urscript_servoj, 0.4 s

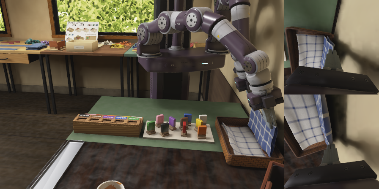R joints -24 68 3 52 19 40 29, 614 103 144, 20 31 -93, 28 89 36, 2. L joints -16 15 53 85 -41 34 32, 432 169 143, 12 34 -93, 30 88 36, 2. Torso joints 671. Base. Camera 1214 -479 525, -91 20 -36, 21 98 0
servoj([-0.4121, 1.1784, 0.0579, 0.9154, 0.3283, 0.6912, 0.5099]) # right
rq_move(250) # right
servoj([-0.2754, 0.2569, 0.9164, 1.4802, -0.7136, 0.5873, 0.5637]) # left
rq_move(249) # left
set_torso([0.671])
set_base([0.000, 0.000, 0.0000])

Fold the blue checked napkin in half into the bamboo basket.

servoj([-0.3859, 1.1664, 0.1089, 0.9615, 0.4084, 0.6151, 0.4048]) # right
rq_move(251) # right
servoj([-0.3260, 0.3010, 0.9689, 1.4289, -0.7718, 0.5753, 0.6798]) # left
rq_move(247) # left
